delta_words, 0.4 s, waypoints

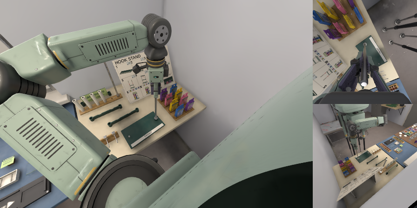R -3 342 346, 0 100 0, 4 0 -100, 9. Base. Camera 591, 0 77 63, 100 0 0

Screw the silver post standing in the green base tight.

R right 0 cw 38 close 9 B500500500
